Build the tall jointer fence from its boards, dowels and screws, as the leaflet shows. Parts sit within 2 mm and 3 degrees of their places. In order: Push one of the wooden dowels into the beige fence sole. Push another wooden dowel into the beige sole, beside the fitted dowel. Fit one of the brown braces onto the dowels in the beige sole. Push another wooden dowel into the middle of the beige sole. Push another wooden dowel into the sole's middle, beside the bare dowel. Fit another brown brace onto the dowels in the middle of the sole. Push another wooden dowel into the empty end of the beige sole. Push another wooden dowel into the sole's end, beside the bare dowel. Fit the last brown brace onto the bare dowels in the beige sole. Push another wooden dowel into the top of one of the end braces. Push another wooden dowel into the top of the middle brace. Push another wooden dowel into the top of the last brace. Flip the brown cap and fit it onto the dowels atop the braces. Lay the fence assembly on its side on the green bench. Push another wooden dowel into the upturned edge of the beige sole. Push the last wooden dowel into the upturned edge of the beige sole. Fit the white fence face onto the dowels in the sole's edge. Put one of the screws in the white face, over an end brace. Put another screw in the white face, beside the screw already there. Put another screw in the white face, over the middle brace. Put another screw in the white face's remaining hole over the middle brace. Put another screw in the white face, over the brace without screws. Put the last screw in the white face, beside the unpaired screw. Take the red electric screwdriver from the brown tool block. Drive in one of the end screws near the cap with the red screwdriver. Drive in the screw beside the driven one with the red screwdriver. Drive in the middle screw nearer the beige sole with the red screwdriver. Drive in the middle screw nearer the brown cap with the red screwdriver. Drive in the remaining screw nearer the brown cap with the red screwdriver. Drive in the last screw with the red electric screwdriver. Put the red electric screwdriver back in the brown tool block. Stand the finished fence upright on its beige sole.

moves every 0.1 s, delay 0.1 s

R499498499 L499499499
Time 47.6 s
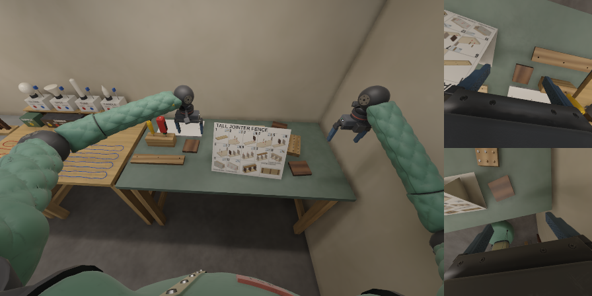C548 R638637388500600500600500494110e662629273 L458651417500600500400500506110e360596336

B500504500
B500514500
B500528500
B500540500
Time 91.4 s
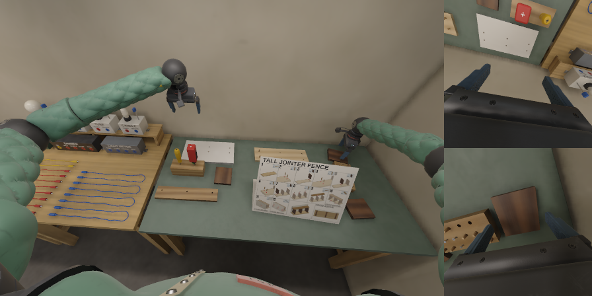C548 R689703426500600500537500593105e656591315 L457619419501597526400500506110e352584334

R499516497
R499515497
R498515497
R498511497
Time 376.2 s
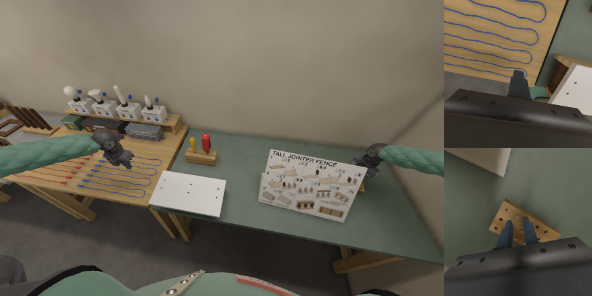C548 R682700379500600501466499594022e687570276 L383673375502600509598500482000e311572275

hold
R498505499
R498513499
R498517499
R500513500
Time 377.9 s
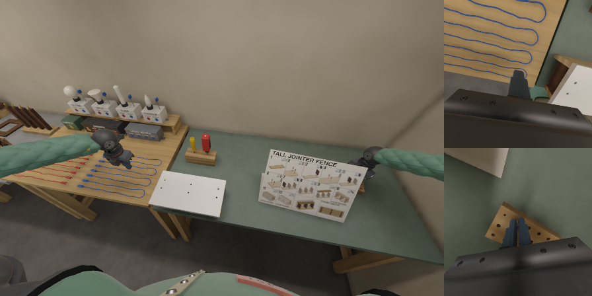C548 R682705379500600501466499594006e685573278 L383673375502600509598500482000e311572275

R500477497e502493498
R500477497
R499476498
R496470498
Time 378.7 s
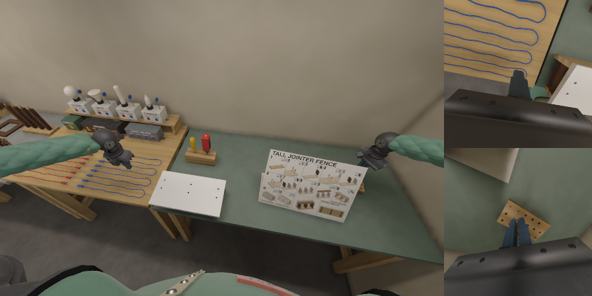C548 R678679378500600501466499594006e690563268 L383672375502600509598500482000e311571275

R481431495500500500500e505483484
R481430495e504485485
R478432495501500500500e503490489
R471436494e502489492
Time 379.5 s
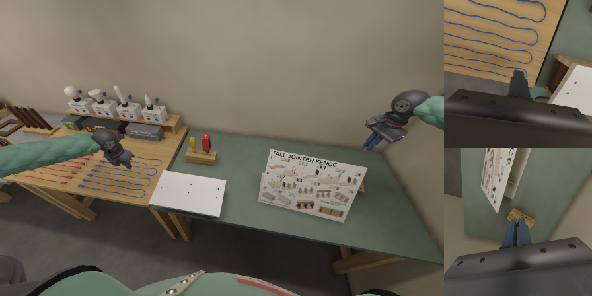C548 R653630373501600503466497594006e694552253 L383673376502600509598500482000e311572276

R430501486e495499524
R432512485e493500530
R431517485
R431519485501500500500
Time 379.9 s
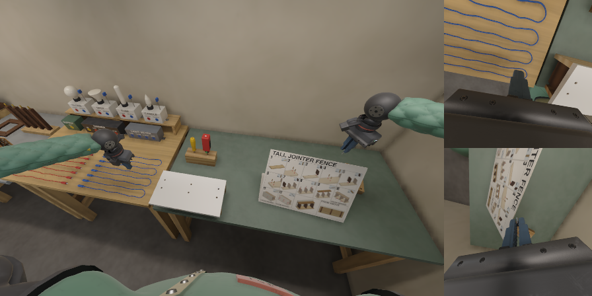C548 R625632367501600504466497594006e693551260 L383673376502600509598500482000e312572276

R433518485
R432519485e484506548
R433518486e481504552
R432518485e477507555
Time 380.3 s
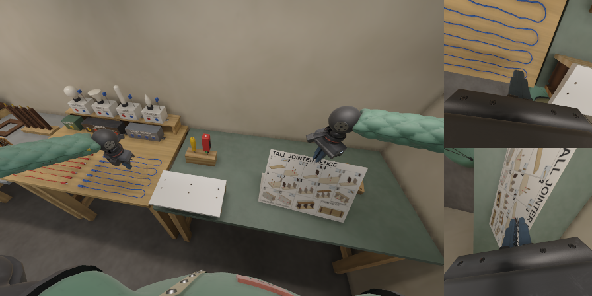C548 R593641361502600505467496594006e687553281 L383673376502600509598500482000e312572276

R433518485501500500500e473512556
R433518486e469514558
R433519485e464514560
R434518485
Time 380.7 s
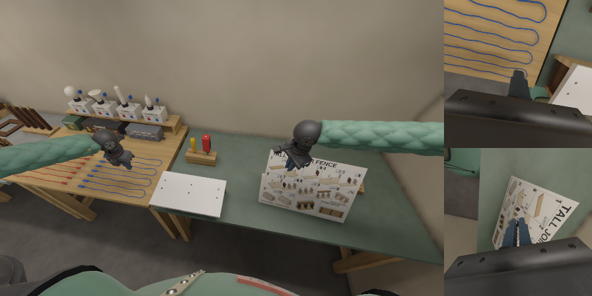C548 R565649355502600506467495594006e675558303 L383673375502600509598500482000e312572275

R435516486501500501500
R433518485
R434518485501500500500e447524554
R433518485e441524553
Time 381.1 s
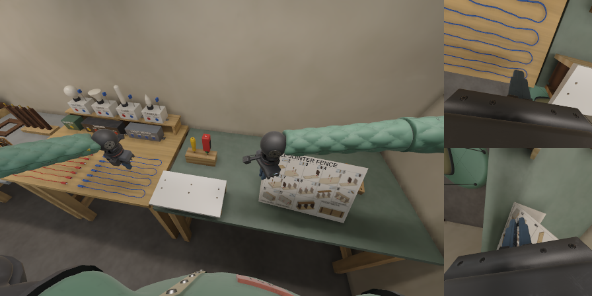C548 R541656350502600506467495594006e662565320 L383673375502600509598500482000e312572275

R434518485501500500500e437525548
R433518485e436527543
R434518485e435529537
R440518486e438527530
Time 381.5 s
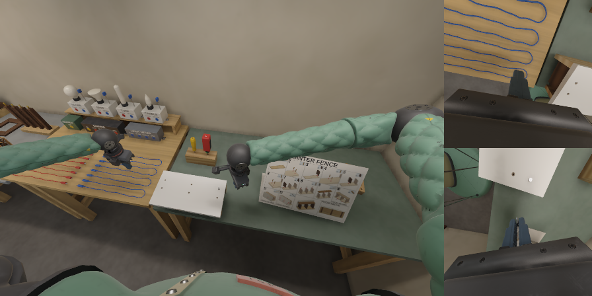C548 R513664344502600507467494594006e637575340 L384673375502600509598500482000e313571275

R452517489501500501500e448523521
R468518493
R485519496
R497512499
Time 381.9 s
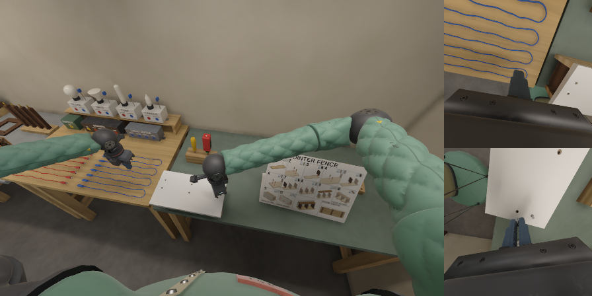C548 R495672340502600508467493594006e616585349 L385673375502600509598500482000e314571275

hold
hold
hold
hold
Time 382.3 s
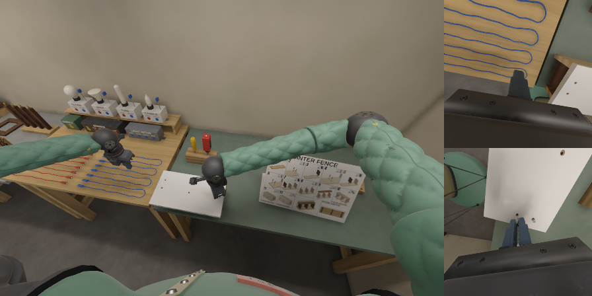C548 R494674341502600508467493594006e614587349 L384672375502600509598500482000e313571275

hold
hold
R502499498
hold
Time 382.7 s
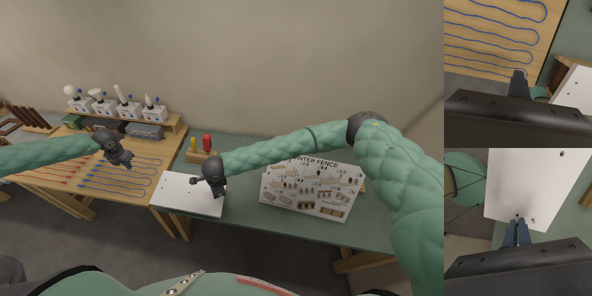C548 R494674341502600508467493594006e615587349 L384673375502600509598500482000e313571275

R502499498
hold
hold
hold
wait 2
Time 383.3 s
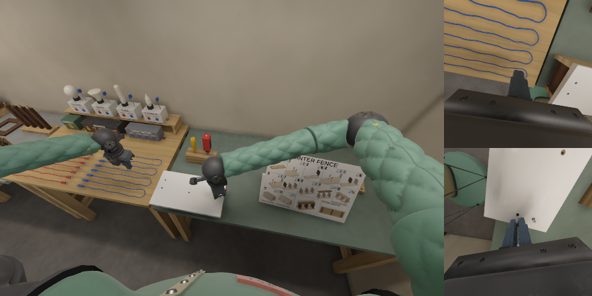C548 R495674340502600508467493594006e615587349 L384673375502600509598500482000e313571275

R501503499501500500500
R501507499
R501509499
R501508500
R501508500
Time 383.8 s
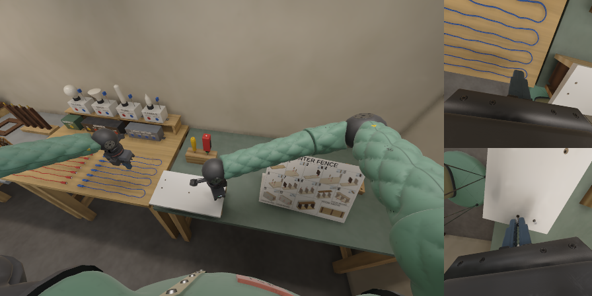C548 R495677340502600509467492594006e614589349 L384673375502600509598500482000e313571275

R501507500
R501504499
hold
hold
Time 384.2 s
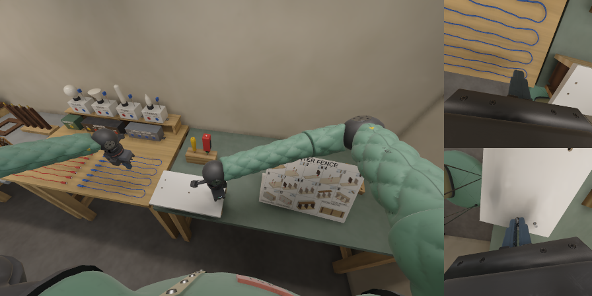C548 R495680341502600509467492594006e614590348 L384673375502600509598500482000e313571275

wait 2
R501504499
R501507499500500500512
R501506499
hold
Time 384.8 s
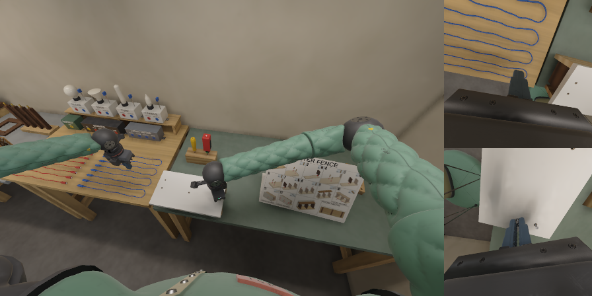C548 R495682341502600509467492594014e614591348 L384673375502600509598500482000e313571275

hold
hold
hold
R501488499
R502476500
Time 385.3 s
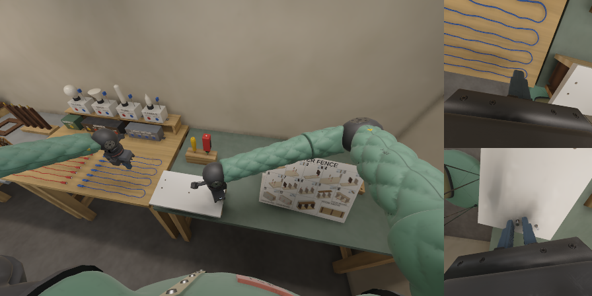C548 R495681341502600509467492594018e614591348 L384673375502600509598500482000e313571275

R507468510e506477504
R514465523500500500503
R519462538
R524462547499500500500
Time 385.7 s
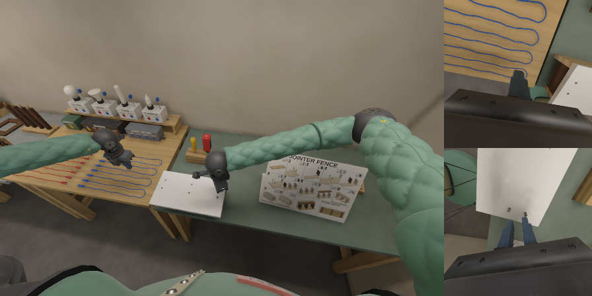C548 R499668350502600509467492594019e620580348 L384673375502600509598500482000e313572275

R526461552
R528462551499500500500e520469495
R532464549e521471493
R537467545
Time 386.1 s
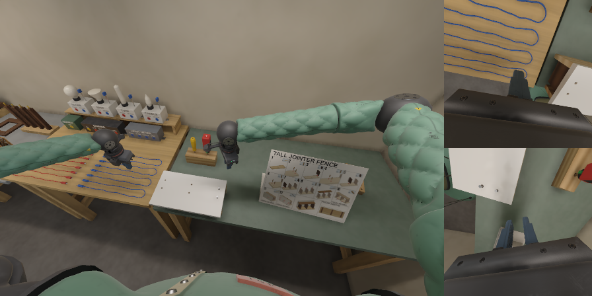C548 R509654369502600508467493594021e628570346 L384673375502600509598500482000e313572275

R546471541500500500500
R553476536499500500500
R558483529e532489478
R563487525e533490475
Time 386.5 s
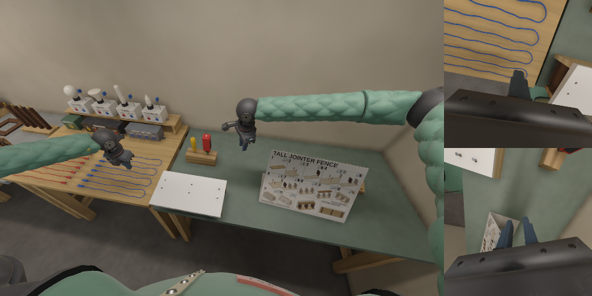C548 R528643386502600507467494594021e641561339 L384673375502600509598500482000e313571275

R565493518500500500500e534493472
R567496515e532497471
R567498511499500500500e529500471
R567498511e527499471
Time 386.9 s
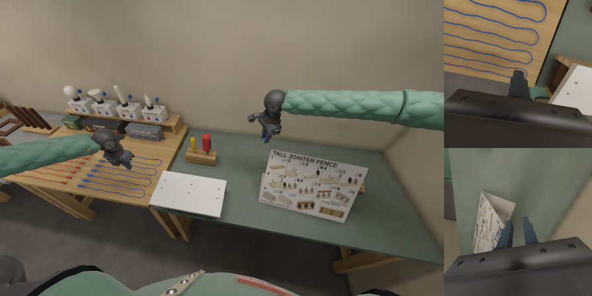C548 R559641395501600506467495594021e660558322 L384673375502600509598500482000e312571275

R567499511e525497472
R568500510e523500472
R568498511499500500500e520501474
R570497511e518498475
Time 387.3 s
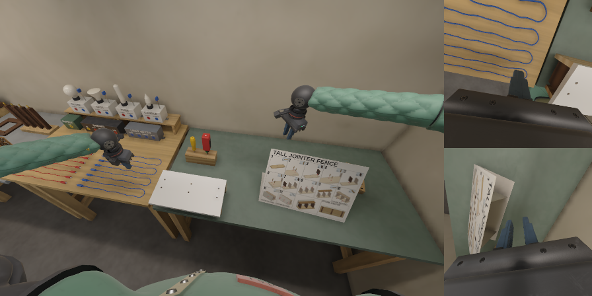C548 R583640399501600505467496594021e669556311 L383672375502600509598500482000e312571275

R569500510e514501479
R568499511e512502481
R568499511500500500500e509502485
R569501510e508503486
